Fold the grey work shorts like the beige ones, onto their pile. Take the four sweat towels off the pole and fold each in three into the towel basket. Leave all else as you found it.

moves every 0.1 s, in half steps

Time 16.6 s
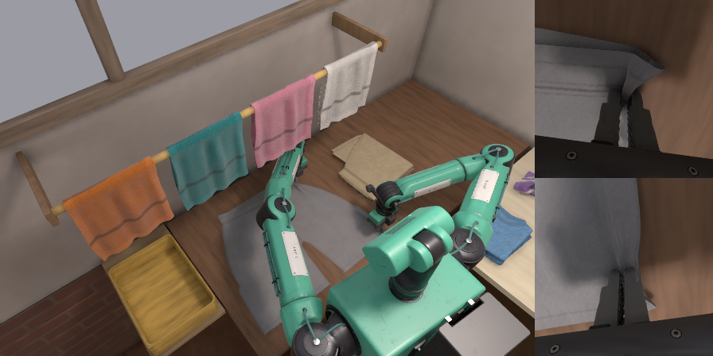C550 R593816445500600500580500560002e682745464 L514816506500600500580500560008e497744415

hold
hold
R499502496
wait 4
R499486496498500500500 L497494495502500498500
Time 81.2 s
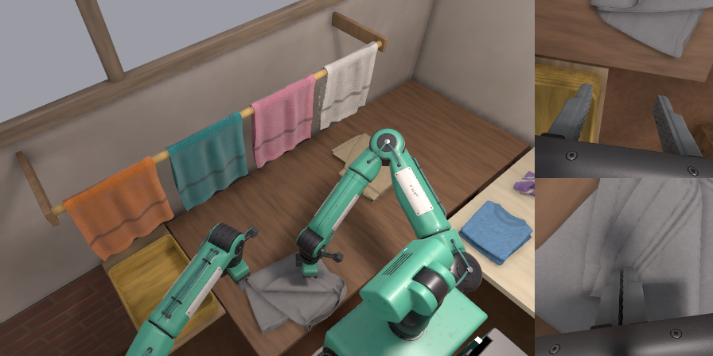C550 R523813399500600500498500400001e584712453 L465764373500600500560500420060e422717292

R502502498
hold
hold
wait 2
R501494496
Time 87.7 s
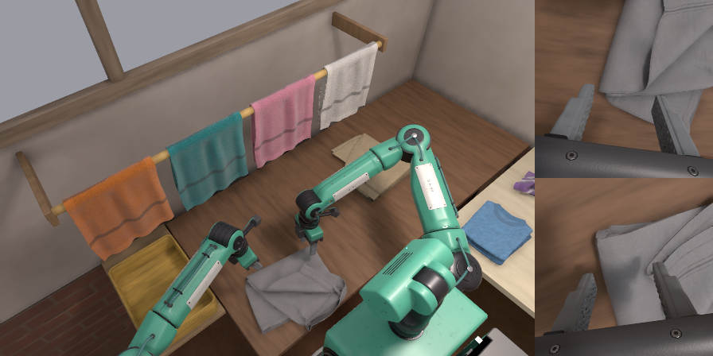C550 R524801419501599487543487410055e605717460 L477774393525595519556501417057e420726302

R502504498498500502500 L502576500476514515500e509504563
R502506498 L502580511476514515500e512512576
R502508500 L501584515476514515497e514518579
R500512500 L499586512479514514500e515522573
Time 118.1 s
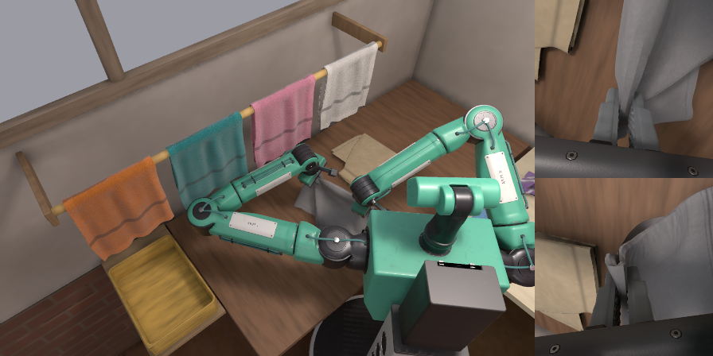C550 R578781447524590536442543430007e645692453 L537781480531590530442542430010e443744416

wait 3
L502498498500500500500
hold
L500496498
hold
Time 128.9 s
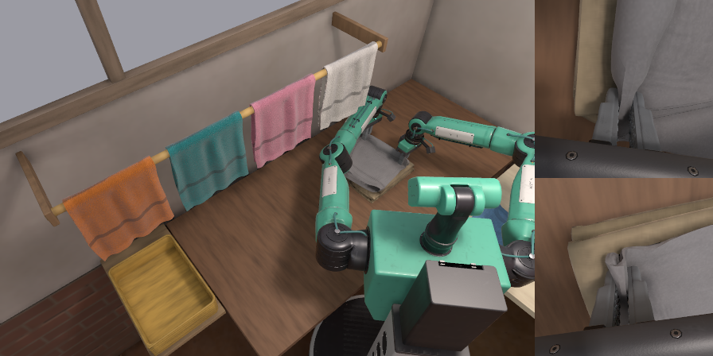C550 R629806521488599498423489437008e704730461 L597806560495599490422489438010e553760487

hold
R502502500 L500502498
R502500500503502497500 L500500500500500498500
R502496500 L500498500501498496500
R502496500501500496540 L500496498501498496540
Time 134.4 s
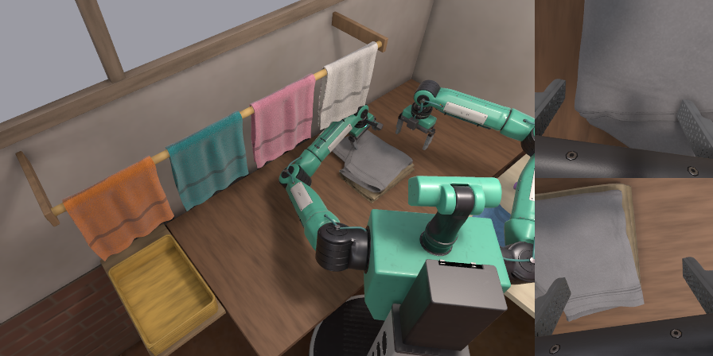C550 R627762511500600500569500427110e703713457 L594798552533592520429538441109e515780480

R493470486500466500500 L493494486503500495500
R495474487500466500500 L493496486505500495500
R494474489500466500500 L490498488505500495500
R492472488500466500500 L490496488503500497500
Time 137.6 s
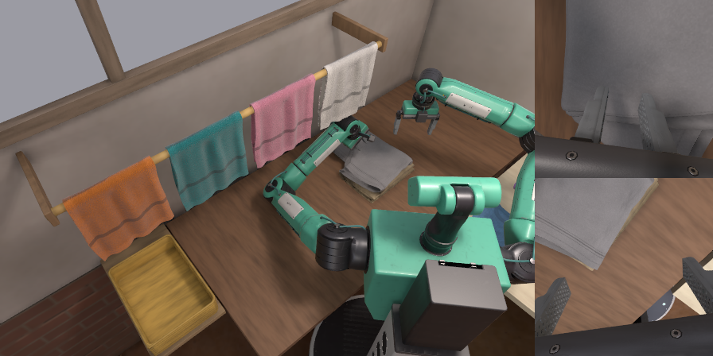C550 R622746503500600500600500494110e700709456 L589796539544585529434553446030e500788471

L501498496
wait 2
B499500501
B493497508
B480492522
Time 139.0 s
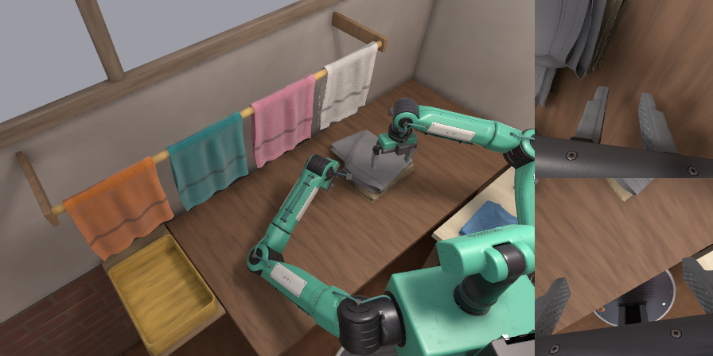C550 R593746464500600500597500524110e682709443 L552795488534585541453553429030e487789397

Re497494497 B488495514
Le498494502
hold
hold
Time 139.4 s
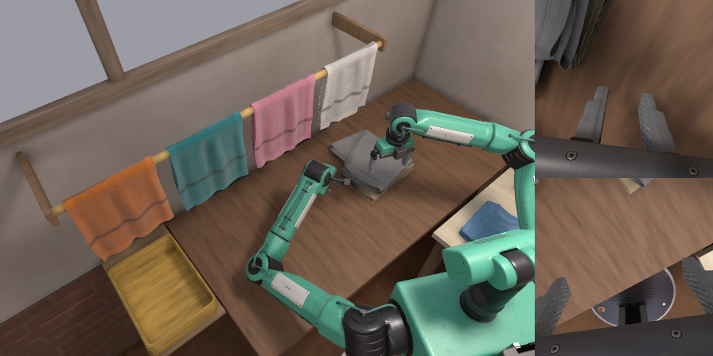C550 R591747462500600500596500526110e681708442 L549796485533585542455553428030e487788391

hold
hold
hold
hold
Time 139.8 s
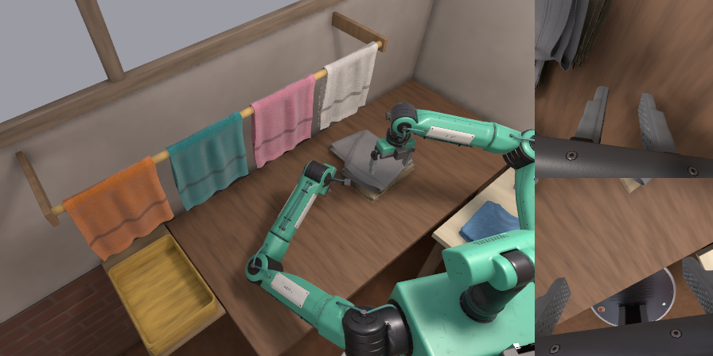C550 R592746461500600500596500527110e681708442 L550796485532585542455553428030e486788391

Le494488501
Le478462499
Le467442499
Le464432496
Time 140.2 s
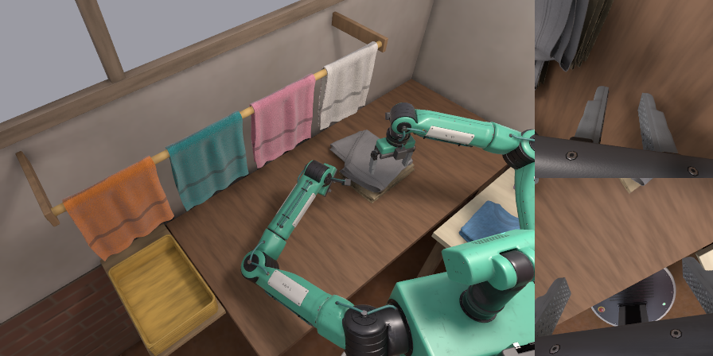C550 R592746461500600500596500526110e681708442 L550796485532585542455553428030e482781391

Le470432498
Le476432499
Le480432500
Le482432498
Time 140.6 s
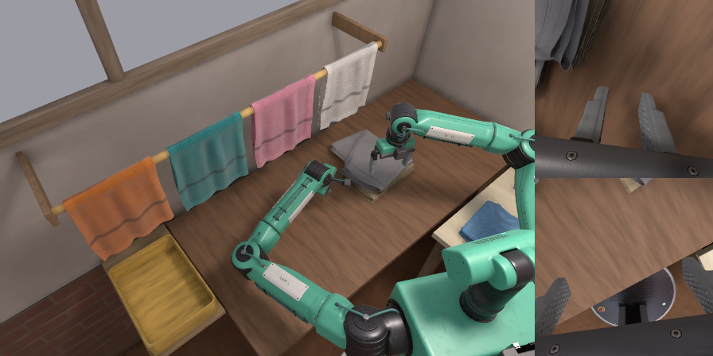C550 R592746461500600500596500526110e681708442 L550796485532585542455553428030e476766390

Le489434502
L501498496e493434503
Le497438503
Le501460504
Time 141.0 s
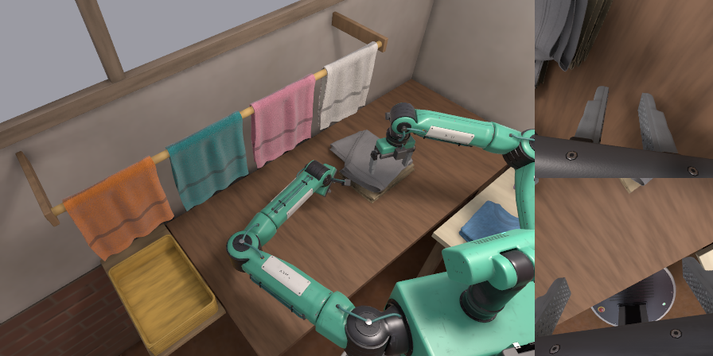C550 R592746461500600500596500527110e681708442 L550796485533585542455553428030e474752390

hold
hold
hold
hold
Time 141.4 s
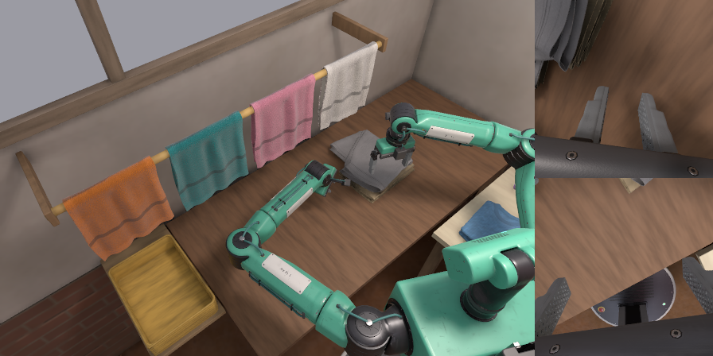C550 R591746461500600500596500526110e681708442 L550796485533585542455553428030e474750389

R502496498504498501500 L495492493498494502505
R500496498505498503500 L490486488493486503515
R500494498509496504500 L486476481491478502500
R500494498513496505500 L483472476489472504510
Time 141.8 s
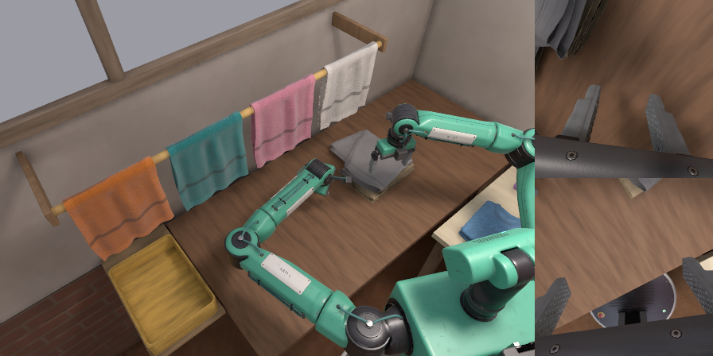C550 R591746461498600505596501529110e682707442 L547792482527587541464549421054e473747389

R500494498515496505500 L482470472487468503500
R500494500515496505500 L483470472487468503510
R500494500513494505500 L484470470487470503500
R500494500513494505500 L484470470487470505510
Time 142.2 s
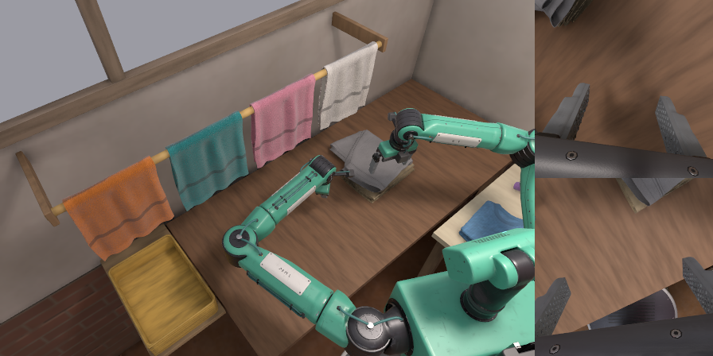C550 R591745462494599515595501532110e685706441 L543786476515591538483540410074e472742387

R500494498513494505500 L486470468485468505500
R500494498513496505500 L488470469485468503510e505470503
R500494498515496505500 L488470469487470503500
R500494498515494505500 L488470469487468503510
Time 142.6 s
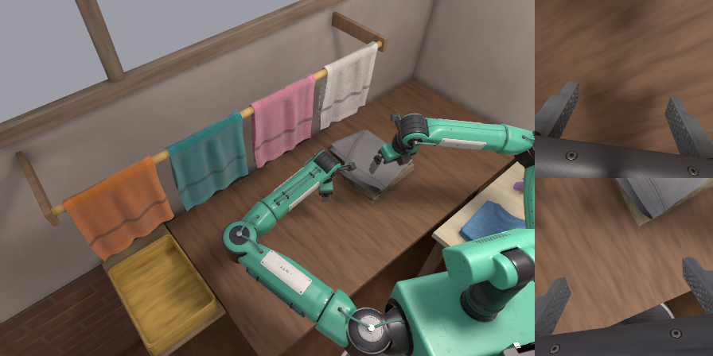C550 R590744462489596525593501536110e688705440 L540780470505595531503531405094e472736387

R501494496513494505500 L491468467487468503500
R500494498513496505500 L493468468487470503510
R498494498515496505500 L493468468487470503500
R501494496515494505500 L493470468487468503505
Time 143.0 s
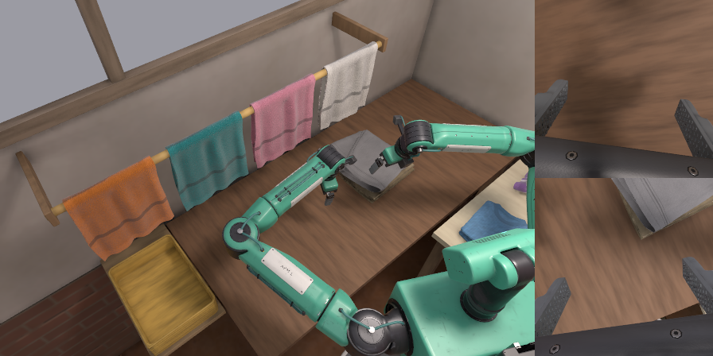C550 R590743461485593535592500539110e690705439 L538774463497598522525522406110e473732387

R501494496515494507500 L495468468489468502500
R501494496515494507500 L496468471492468498500
R501494494515494507500 L498468471497468495500
R504492493514494509500 L498470469501468494500e493484486
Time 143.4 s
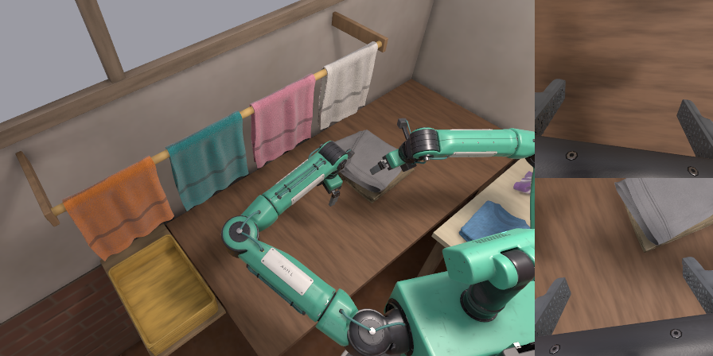C550 R590742461478587544590501543110e694705438 L537768457495598517547517414110e473728386

R504492489516494512500 L500468469503468495500e491482484
R507492485516494510500 L503466468504468493500
R512494484516494510500 L505468468502466492500
R512494484516492510500 L505468468502466490500
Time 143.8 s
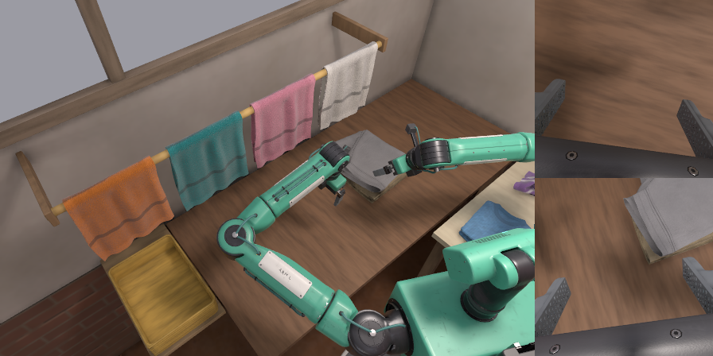C550 R591741458470580552588502548110e700705437 L537761450496598518568516429110e471725382

R514494483516492510500 L507468467502468492500
R515492479516494510500e533500489 L508468465504468493500
R517492477516494510500 L509468465504468493500
R518492475516494510500 L509468465504468493500
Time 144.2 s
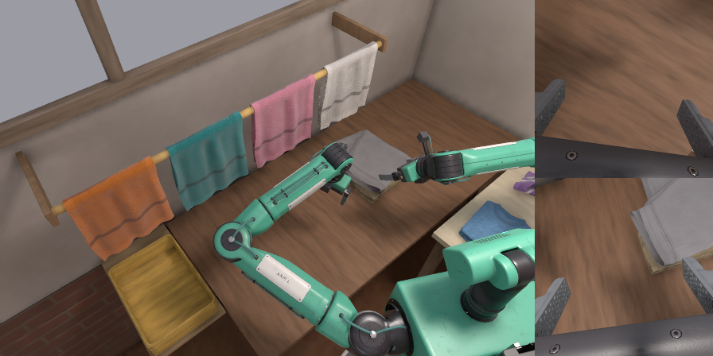C550 R595740454461570560585502553110e707705435 L539755443497598520584513447110e469722379

R520492474516494510500 L511468466502468492500
R520492474516492510500 L512468464502468492500e497480485
R521492470516492512500 L512468462504466493500e497476483
R523492468516494512500 L514468462504466493500
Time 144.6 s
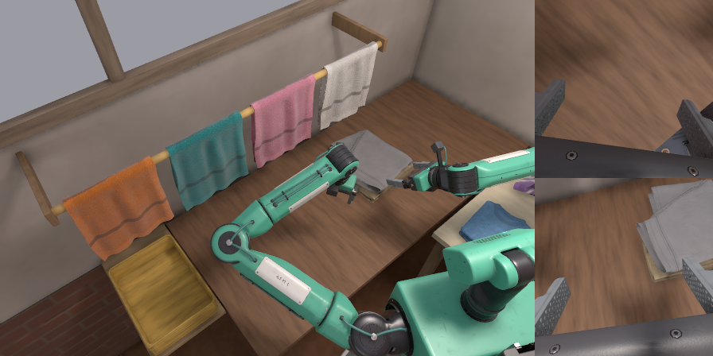C550 R599739448453559565582502557110e714707433 L541748436498598522595509470110e468718375

R523494468516494510500 L514468462502468492500
R523494468514494509500 L516468465502468492500
R525494469514494509500 L516468463504468491500
R526492467516494510500 L518470463504468493500
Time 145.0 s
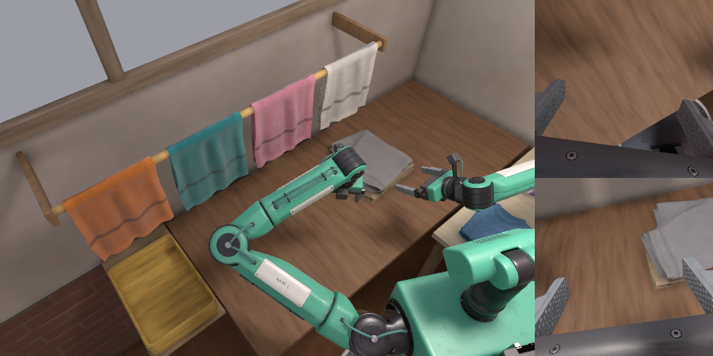C550 R604738442446548569579501561110e722710430 L544742428498597523600503494110e468714373

R520492472513494507500 L515474468503474495500
R514494483509496504500 L511480478501482496500
R506496491 L505490487501490496500
hold
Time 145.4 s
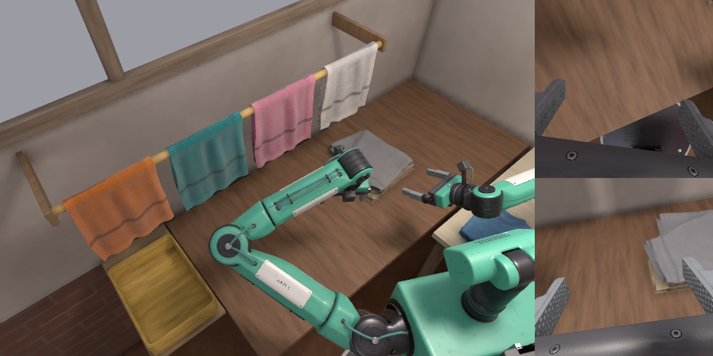C550 R606736438443543570578500563110e726712428 L546739425498597524600500506110e469711371

hold
hold
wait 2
B499502502
B498509506
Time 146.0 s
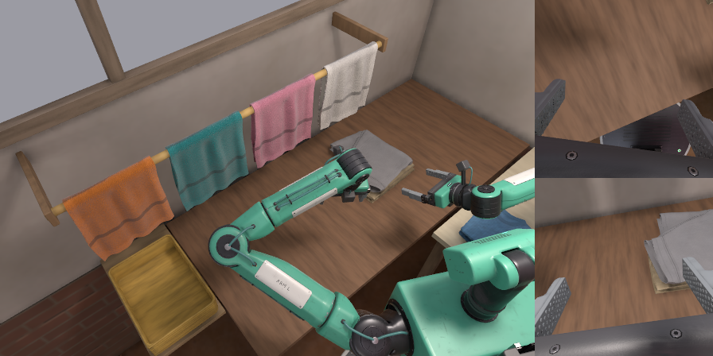C550 R605737438443543570578500563110e725712428 L546739424498597524600500506110e468711371

L498498498 B496518512
B494528518
B492537524
B490546530
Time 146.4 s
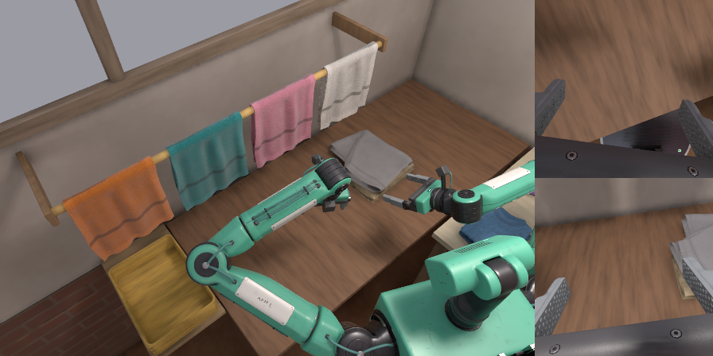C550 R586737432439543567574500568110e709712429 L528739415497597524599500512110e455711358

B488552534
B487558539
R499498496 L499498496 B486562541
B485565543
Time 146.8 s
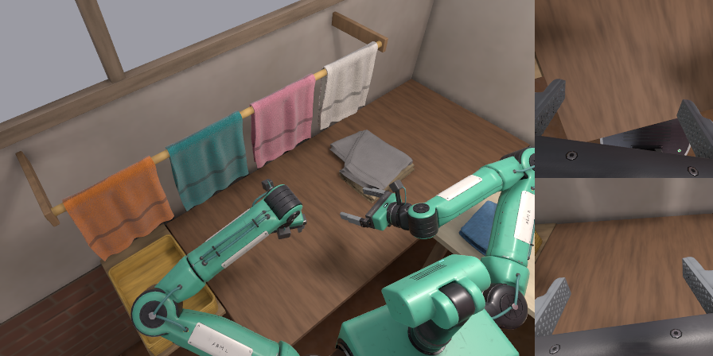C550 R550737417432543559565500576110e674712428 L494739393494597524597500523110e430711330

B484567545
B483568546
B484568545
B484566544
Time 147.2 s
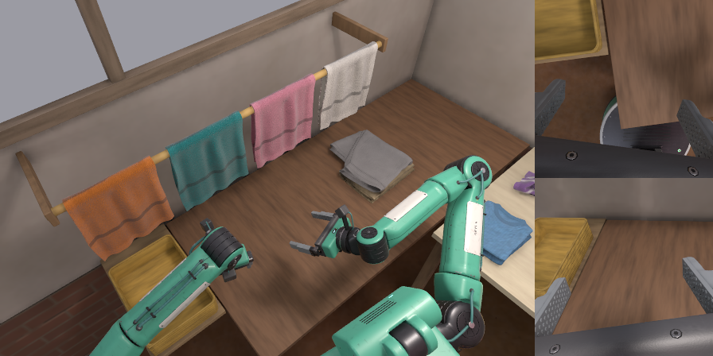C550 R511736394424543549555500584110e633712422 L458738362491597523593500536110e404711292

B486560540
R508500502500500502500 B487557538
B489550533
B490543528
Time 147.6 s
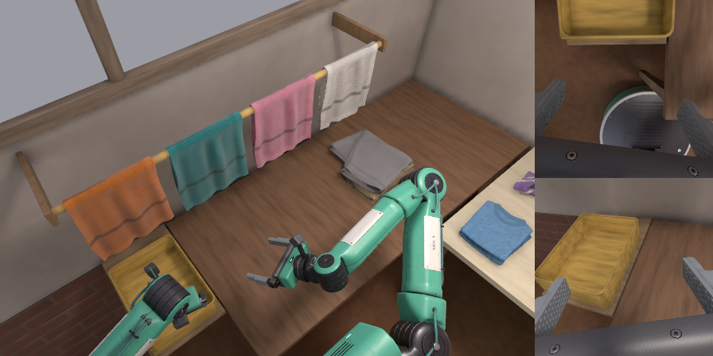C550 R482737372419543541545500589110e599712413 L433739335489597522589500546110e386711258

B492535523
R504498501 B495525517
B497515511
hold
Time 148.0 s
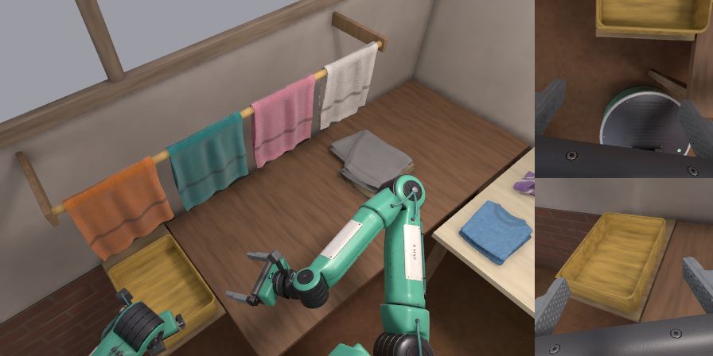C550 R471737363418543538541500591110e584712407 L424739323488597521587500549110e379711242

hold
hold
hold
hold
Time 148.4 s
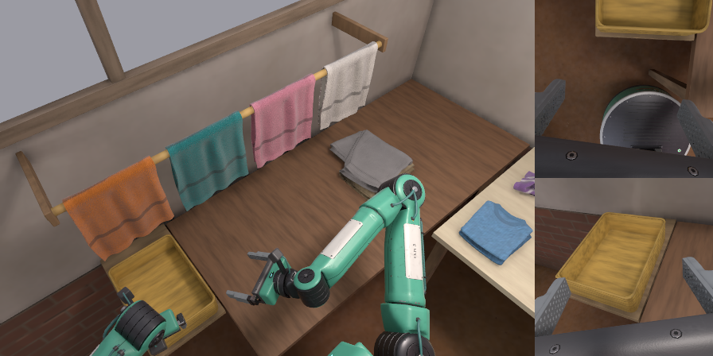C550 R472737363418542537541500591110e583712407 L424739324488597521587500549110e379711241

hold
hold
L502498500500500500497
L494500507505498503500
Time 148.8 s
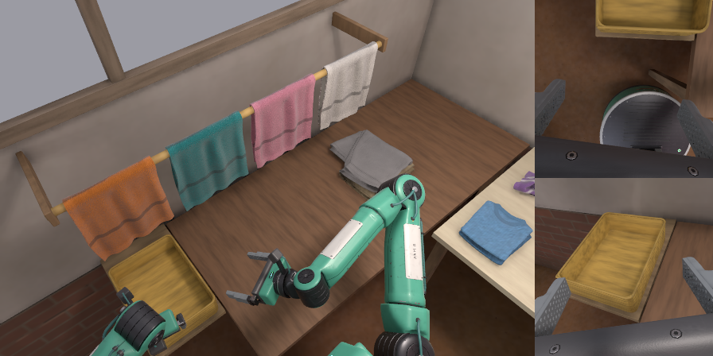C550 R472737363418542537541500591110e583712407 L424739324488597521587500550110e379711241

L485500515510496508492
L472502525514492511500
L466502534517490514486
L463502537519490516500
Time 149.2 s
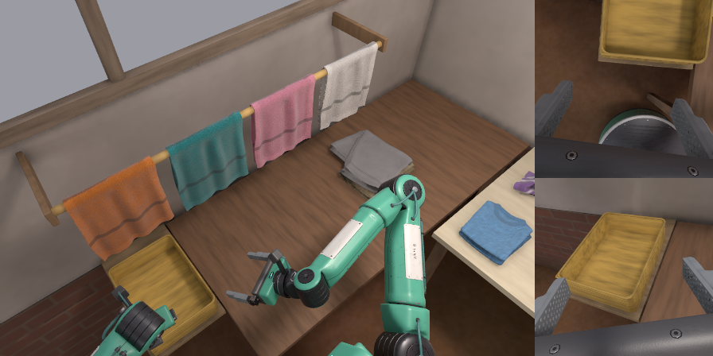C550 R472737363418542537541500591110e583712407 L418739330478593531584502555096e378713241

L462500535521492519495
L462500533521492519500
L460500532521490519495
L460498532518490520500e499500504
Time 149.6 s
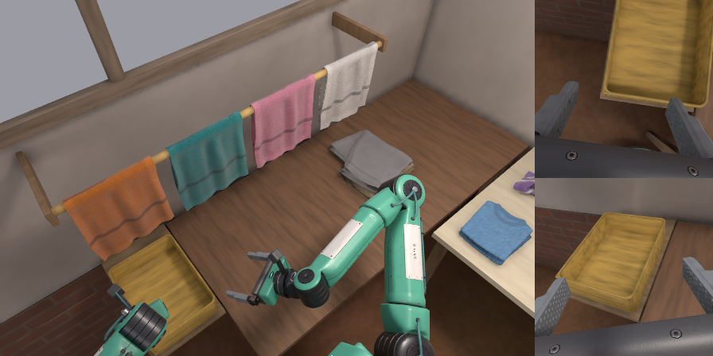C550 R472736363418542537541500591110e583712407 L409740338463583541579505561086e378714241

L461498530518490520494e501500504
L465496529516492520500e499504506
L464498527516492520495e498506508
L462496527516492522500
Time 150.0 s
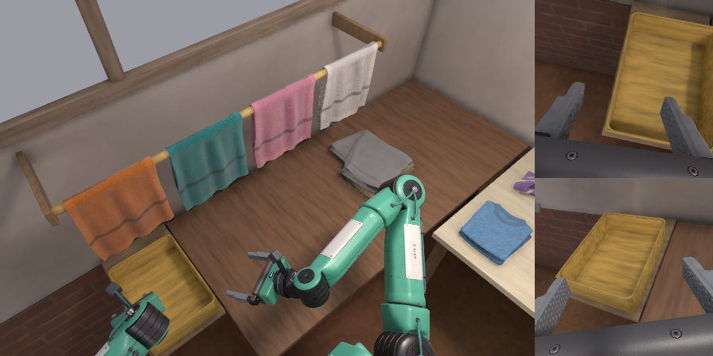C550 R472736363418542537541500591110e583712407 L400740344449572547574509567075e378714242

L464496525516492522495
L466496523516492522500
L465494521515492524494
L465494519513494525500
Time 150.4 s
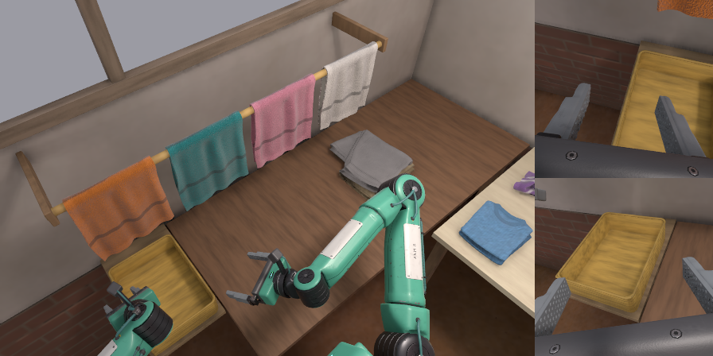C550 R472737363418542537541500591110e583712407 L392739349435557551568513572064e377716245

L467494520513494525495
L468494518513494523500
L468494518511492525494e501502515
L470494516511492525500e503500517
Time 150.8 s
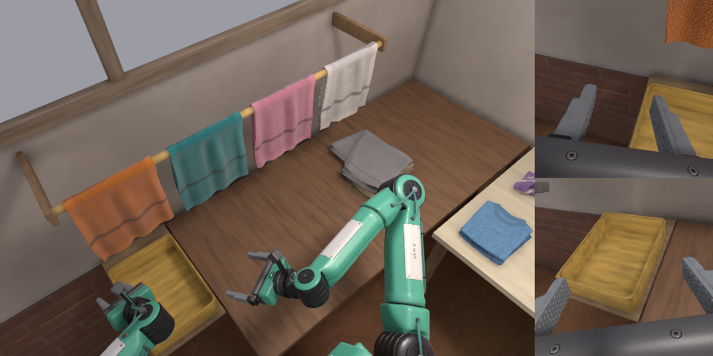C550 R472737363418542537541500591110e583712407 L385738353424540551561519577053e377717247

L472492515511494525495
L473492513509494526500
L473492513509494526495
L477494511509494526500
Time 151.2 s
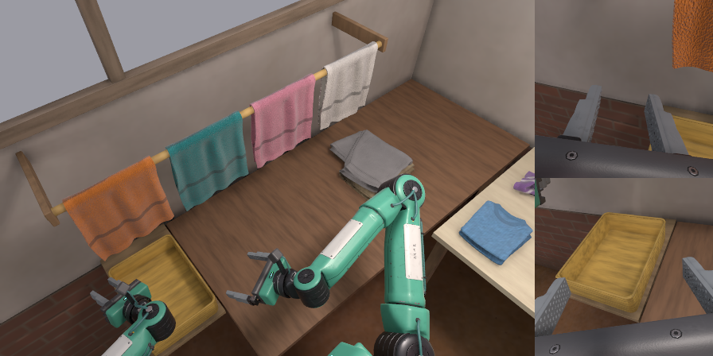C550 R472736363418542537541500591110e583712407 L379737357416521550554524581043e377718250

L478492510506494528494
L479492510506496528500
L480492508506496528495e503502517
L482494506506496528500e503500517
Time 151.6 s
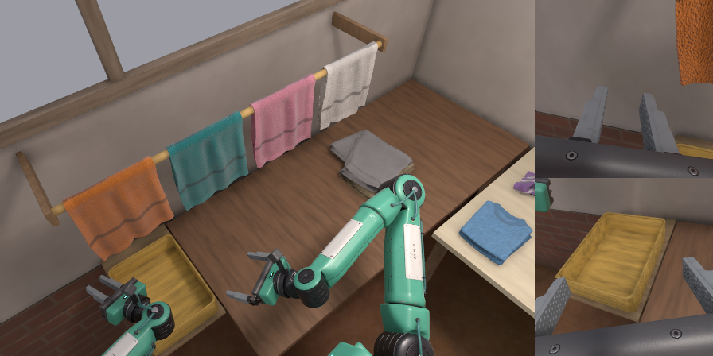C550 R472736363418542537541500591110e583712407 L374736359412501547545531584032e378719253

L484492507504496528500
L487494505504496529500
L487494505502494529500
L489494504502494529500
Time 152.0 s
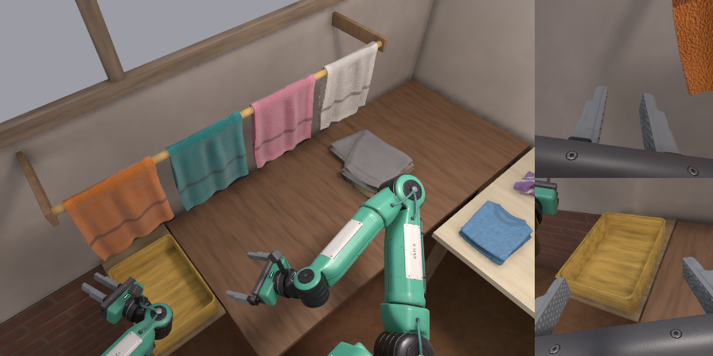C550 R472737363418542537541500591110e583712407 L371735360412482543534538586032e378720257

L491494504502496529500
L493494503502498529500
L493494503500496531500
L497496503498496530500
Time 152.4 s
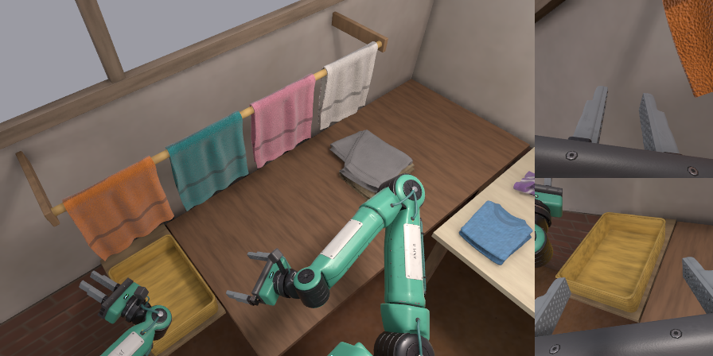C550 R472737363418542537541500591110e583712407 L369734361417463541523544587032e378721260

L499496504498498530500e497524512
L499498504498498530500e494536509
L498500502498496530500e493538505
L502500502498498530500e493538503
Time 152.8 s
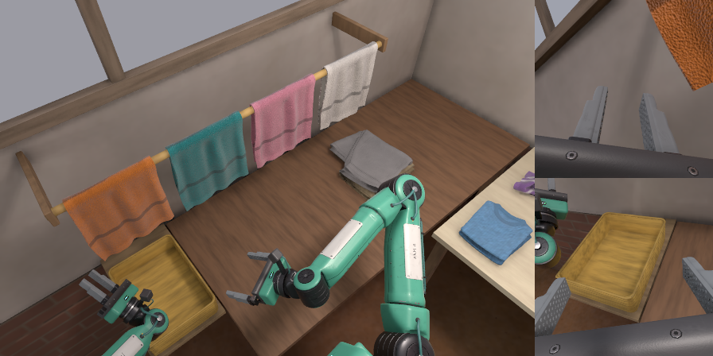C550 R472737363418543537541500591110e583712407 L369734362426446540510550586032e377726261

L506500501498498530500e492536498
L508500502495498532500e494532499
L508502502495498532500e495532497
L508504502493498531500e493538492
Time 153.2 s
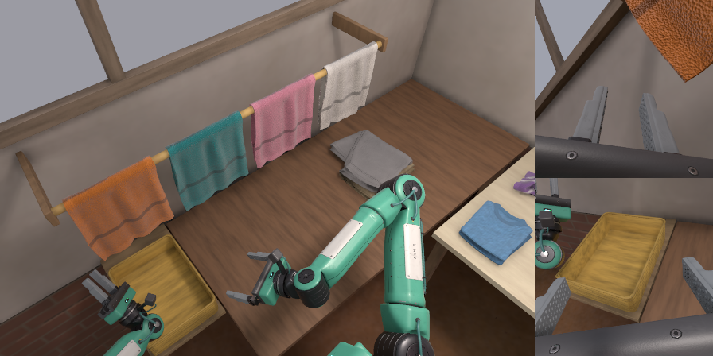C550 R472737363418542537541500591110e583712407 L370735363439432542497554584032e376733260

L508504502493498531500e495534495
L510506502493498531500e498518500
L512508503493500531500e498516498
L514508503493500531500e497520495
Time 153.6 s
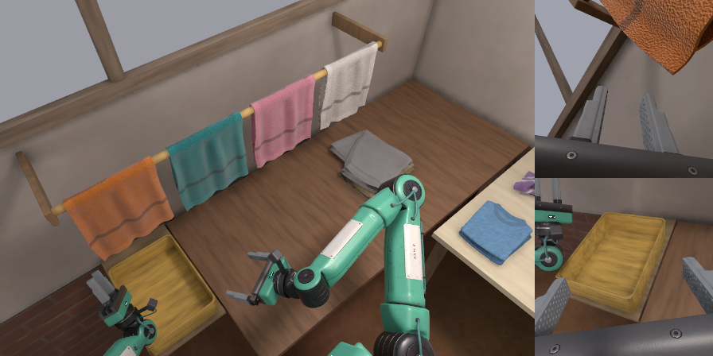C550 R472737363418542537541500591110e583712407 L372737364455423545484556581032e375738259

L514510501491498531500e497514493
L514512501491498533500e499504496
L516514503491500533500e498514498
L516514503491500531500e497518493
